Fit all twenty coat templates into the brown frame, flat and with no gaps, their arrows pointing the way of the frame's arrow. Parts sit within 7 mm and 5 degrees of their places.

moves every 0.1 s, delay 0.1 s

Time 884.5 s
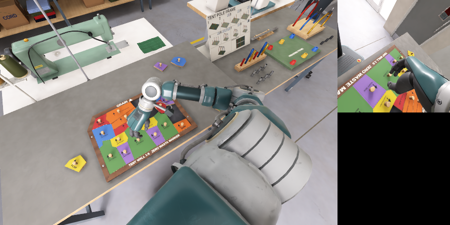C560 R468652315502600500425501434022t515528625i524565625m506565625r490541566l479539560e561605320 E456559

R455500481500518500500e469526488
R455499480500519501500
R455499480500519501500
R456499480501519500500
R456500480501519500500
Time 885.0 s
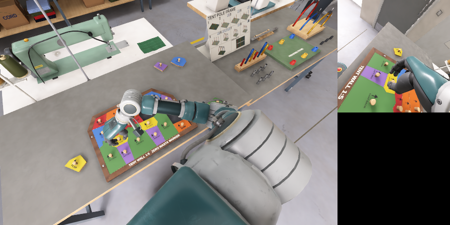C559 R444652306501600499407501462022t515528625i524565625m506565625r490541566l479539560e543618313 E456559

R455499480501519500500
R455500480500519500500
R456500480500518500500
R456500479501518500500
R456502478501519500500e458504482
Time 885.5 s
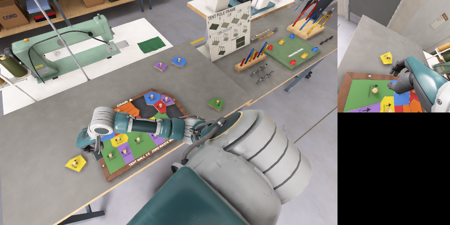C559 R421652296502600499400502495022t515528625i524565625m506565625r490541566l479539560e520626301 E456559

R457505479500519500500e460496493
R462509483500516501500e465495492
R469510485501513501500e472499484
R479510488501509500500
R488508491500505500500
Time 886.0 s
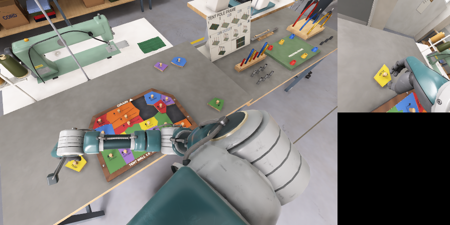C559 R402656287501600499403502524022t515528625i524565625m506565625r490541566l479539560e504625294 E456559

R495505496500503500500
hold
hold
hold
hold
R500504500
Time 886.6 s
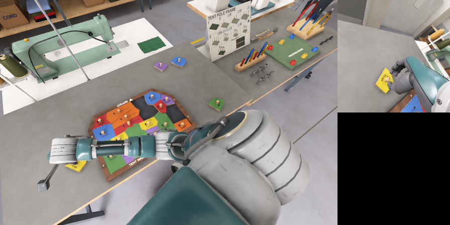C559 R399658286502600499404502527022t515528625i524565625m506565625r490541566l479539560e502625293 E456559

R500508501
R500513501
R500515500
R500515499
R500513499t500504500i500497500m500497500
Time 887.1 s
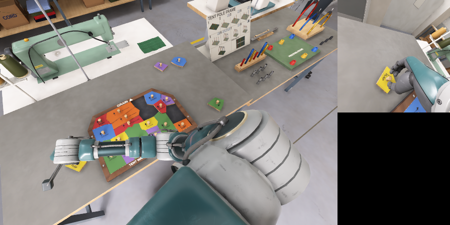C559 R399664287502600499404502527022t515528625i524565625m506565625r490541566l479539560e504626292 E456559

R500509499t500506500i500495500m500495500
R500504499t500506500i500495500
R500501498t500506500i500495500m500495500
Rt500506500i500495500m500495500
Rt500506500i500495500m500495500
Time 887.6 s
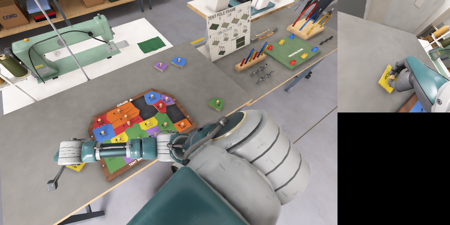C559 R399667287502600499404502527009t515535625i524559626m506559625r490541566l479539560e504626291 E456559

Rt500502499i499499500m500499500
Rt500506498i499498499m500498499l500500499
Rt501510496i499496498m500496498r500500497l501500498
Rt501513495i499494497m500495497l501500497
Rt501512496i499494498r500500497
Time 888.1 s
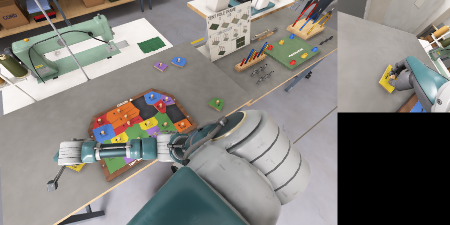C559 R399667287502600499404502527005t515538624i524558625m506557625r490541564l479539558e504626291 E456559

R500499499m500495497r500500497l501500497
R500493499
R501485499i498493498r500500497l500500498
R503476501500499500500r499500497l500500498
R507471503500498500500
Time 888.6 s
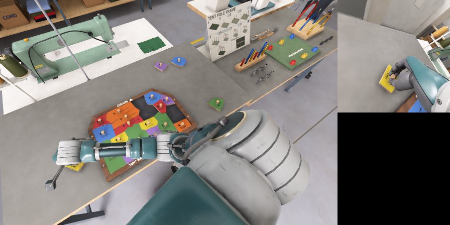C559 R400663287502600499404502527004t515538624i524557626m507557625r491540560l479539554e504626292 E456559

R514473508500496500500r500501498l500501498
R524479513500493500500
R534488521500491500500
R541495526500489500500r499501499l500501499
R545499527500488500500
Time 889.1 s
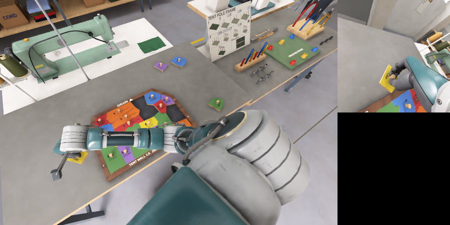C559 R411652294501600499401501516004t515538624i524557626m507557625r490541557l479540552e516624303 E456559

R545500527500488500500
R544500527500488500500r500501499l500501499
R544500527500488499500
R544500527500488499500
R544500527500488500500
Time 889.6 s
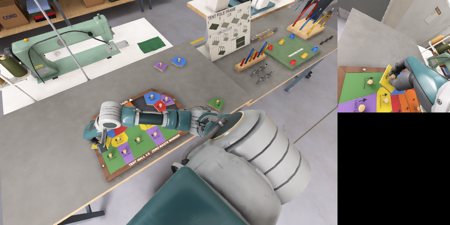C559 R434652309501600499400501494004t515538624i524557626m507557625r490542556l478542551e541616316 E456559

R544499528500488500500
R545500527500488500500
R544500527499488500500
R544500527499488500500
R544500527500488499500
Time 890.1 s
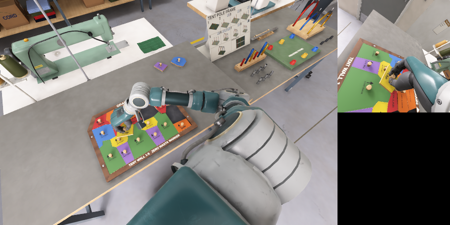C560 R457652324501600499404500473004t515538624i524557626m507557625r490542556l478542551e562601323 E456559

R544500527500488499500
R544499527500488500500
R544499528500488500500
R544500528500488500500
R544501527500488499500
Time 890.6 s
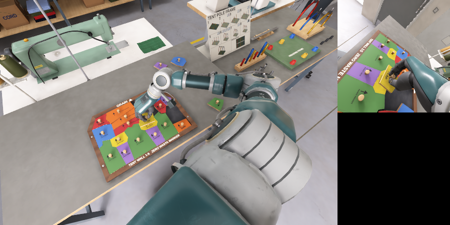C560 R481652339501600500412501453004t515538624i524557626m507557625r490542556l478542551e575586325 E456559

R544502527500488499500
R543504526500488500500
R538508523500490500500
R531510519500492500500
R521509513500494499500
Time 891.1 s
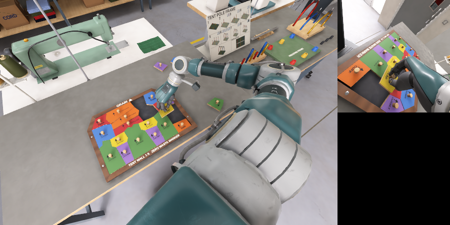C560 R502654353501600499423500436004t515538624i524557626m507557625r490542556l478542551e579581325 E456559

R513507507500496499500
R506504502
hold
hold
hold
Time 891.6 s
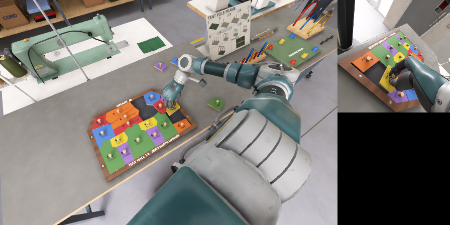C560 R507657356501600499426500433004t515538624i524557626m507557625r490542556l478542551e579581324 E456559

hold
hold
Rt502510497r500501500
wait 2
R500503499
R499507499500499500500
R499509499
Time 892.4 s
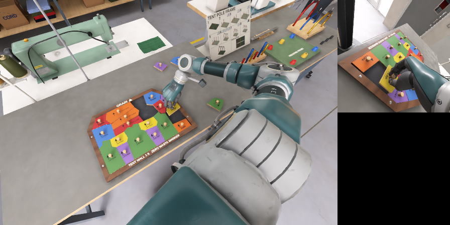C560 R507659356501600499426500433004t515538624i524557626m507557625r490543556l478542551e578583324 E456559

R499509499
R500508499
R500508499
R500507499
R500506499
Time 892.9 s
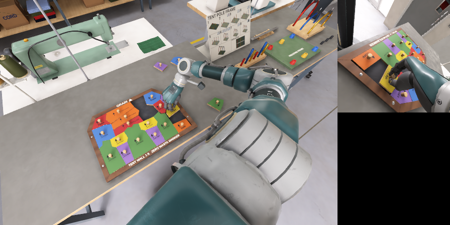C560 R507663356501600499426500432004t515538624i524557626m507557625r490543556l478542551e577586324 E456559

R499504501501501500500
R498502503
R498500504500501500500
R499500504500501500500
hold
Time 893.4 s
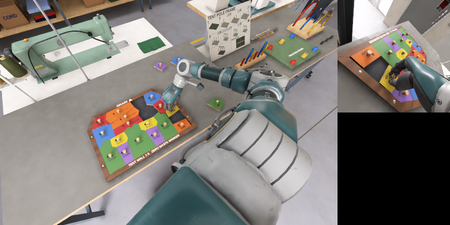C560 R507665358501600499426500433004t515538624i524557626m507557625r490543556l478542551e575588324 E456559

R500501500
hold
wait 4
R499500499t500505499i499496499m500497500
R499501499t500499500i500499500m500499500
Ri500501500m500501500
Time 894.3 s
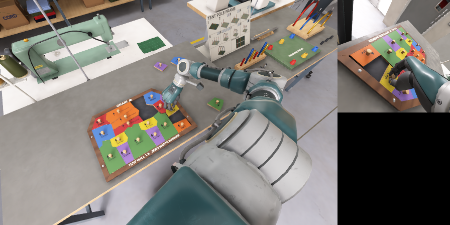C560 R506665358501600499425500433005t515537625i524557626m507557625r490543556l478542551e575588324 E456559

Rt500499500i500502500m500502500
Rt500498500i500502500m500503500
R500498499t500497500i500503500m500504500
R500490499t500491500i500507500m500507500r500498503l500499503
R501480498t500493500i499507499m500505500r500499503
R504473498500499500500i499504499r500498507l501498506
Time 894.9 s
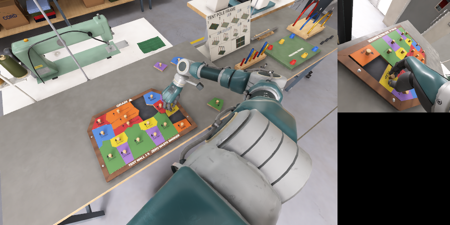C560 R506663358501600499425501434018t515531625i524564626m507564625r490542558l478541552e576586324 E456559

R509472499500497500500t500499500i500501500r500499505l501499504
R518478501500495500500i500499500r500500504l500500503
R528486502500493500500r500500502l500500502
R539493505500490500500i500499500r500500502e511479500
R548498506500487500500e510479500
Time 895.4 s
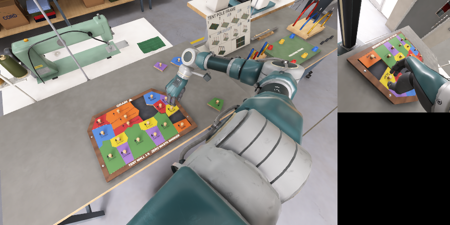C560 R516652360501600500431501427022t515528625i524566625m507565625r490541564l478540558e582575325 E456559

R553500507500486500500r500499501l501500501
R553500507500486500500r500499501
R553499507500486499500
R552500507500486499500
R552502507500486500500
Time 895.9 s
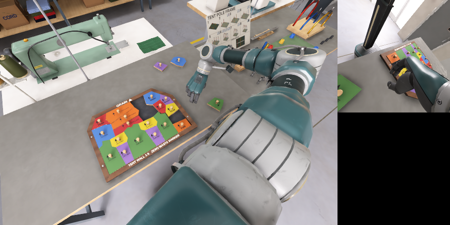C560 R543652364501600500451500413022t515528625i524565625m507565625r490540566l479539559e585566325 E456559

R551505506500487500500
R545508505500488499500
R537510503500490499500
R525510502500493499500
R515507501501496499500
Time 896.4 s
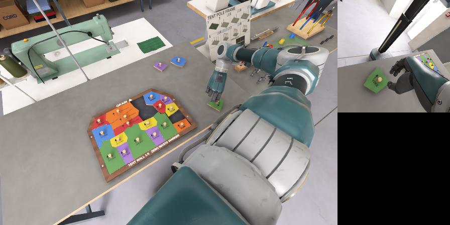C560 R566656367501600500471500404022t515528625i524565625m507565625r490540566l479539559e585569324 E456559

R507504499
hold
hold
hold
hold
R500503498
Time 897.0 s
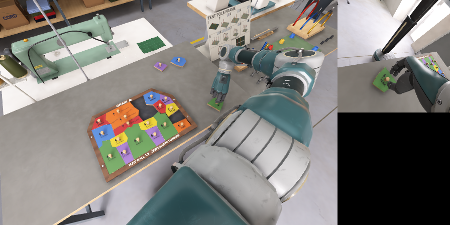C560 R569658368501600500473501404022t515528625i524565625m507565625r490540566l479539559e585569324 E456559

R500508497
R500512497
R500514498
R500514498
R499513497t500503500i500498500m500498500
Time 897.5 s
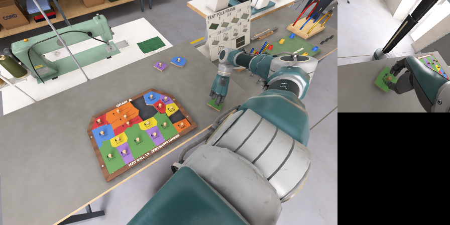C560 R569663368501600500473500404022t515528625i524565625m507565625r490540566l479539559e583575324 E456559

R499508498t500506500i500495500m500496500
R500504498m500496500
Rt500505500i500495500m500495500
Rt500505500i500495500m500495500
Rt500505500i500495500m500495500
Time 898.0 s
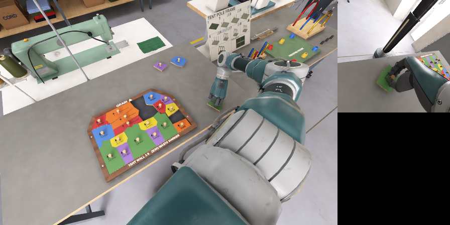C560 R569666367501600500473501404010t515534625i524559625m507560625r490540566l479539559e582578324 E456559

Rt500501500m500495500
Ri500500499m500495500
Rt500506498i499497499m500499499
Rt500511497i499495499m499499499r500500498l500500499
Rt500512496m499499498r500500497l500500497
Ri499495498m499497498r500500497
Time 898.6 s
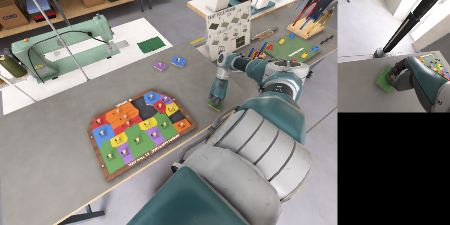C560 R569666367501600500473501404005t515536625i524557626m506556625r490540565l479540558e582578324 E456559

Rt501511497i499494498r500500497l501500498
R500495499r500500497l501501498
R500488499i498493498m500497499r500500497l501501498
R499480499t502510497i498492497r500500497l500500498
R496473498500502500500r500501497l500500498
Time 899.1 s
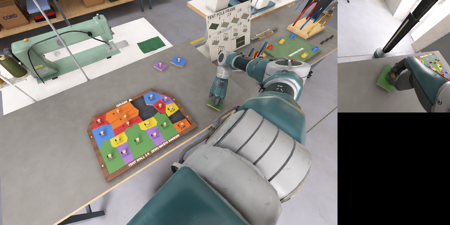C560 R569664368501600500473501404003t514538624i524558626m506555625r490540560l479540554e584574324 E456559

R488471498500506500500l500500498
R479474498500511500500r500501498l500501498
R467482497500517500500t502511496m500497498
R455490497500524501500i498492497r499501499
R445496497500529501500l500501499e500500500
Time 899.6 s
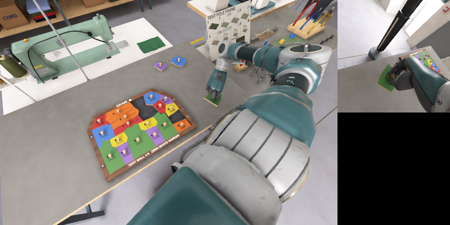C560 R558652368502600500455501411003t515538624i525557626m506555624r490541557l479541552e586565324 E456559

R438499498500532501500i497491497r500501499e498503501
R435499498500534501500m500497499r500501499
R434499497500535501500
R434499497500535501500
R434499498501535500500
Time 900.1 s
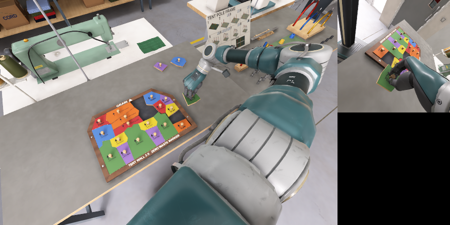C560 R525652367502600499413501451003t515538624i524558626m506555624r490542556l478542551e586567324 E456559

R435500498501534500500
R437500498501533501500
R439499498501532501500
R442498498501530501500
R443499498501529501500
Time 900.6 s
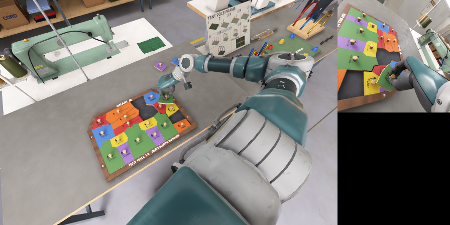C560 R493652367502600498400502508003t515538624i524558626m506555624r490542556l478542551e579577326 E456559

R444502498501529500500
R445504499501528500500
R453506499502524500500
R464508499502519500500
R476509499502513500500
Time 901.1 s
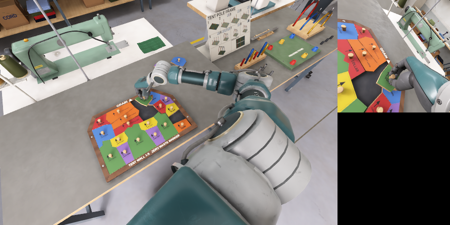C560 R466655367501600498417502555003t515538624i524558626m506555624r490542556l478542551e563596327 E456559

R486508499501508500500
R493504499
hold
hold
Ri498490496r500501500
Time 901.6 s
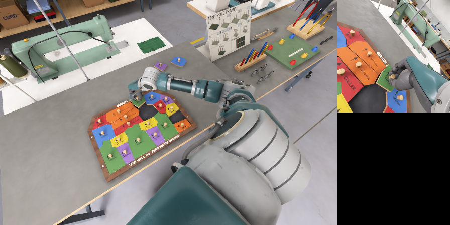C560 R462657367501600499421501561003t515538624i524558626m506555624r490542556l478542551e559600326 E456559

hold
hold
Rm501498500
hold
hold
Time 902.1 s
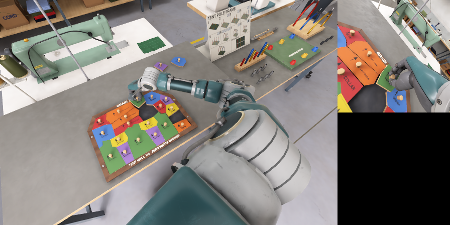C560 R462657367501600499421501561003t515538624i524557626m506555625r490543556l478542551e559600326 E456559

R500504500500502500500
R501509500500503500500
R501511500
R500510499500502500500
R500509499
